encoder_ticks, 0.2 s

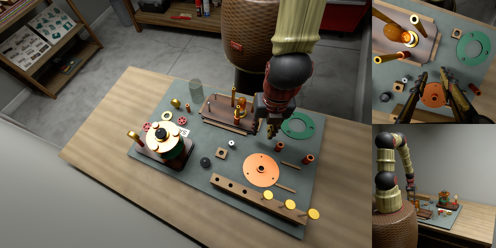R joints -38 14 68 68 -1 30 -2, 450 321 93, 0 0 -100, -65 76 0, 36. Torso joints 412. Base. Camera 753 421 668, -22 -47 -85, -72 67 -19
1621,2208,2819,2827,2042,2384,2022,36,412,0,0,2048

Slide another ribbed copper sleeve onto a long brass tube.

1602,2204,2807,2825,2042,2401,2041,36,412,0,0,2048
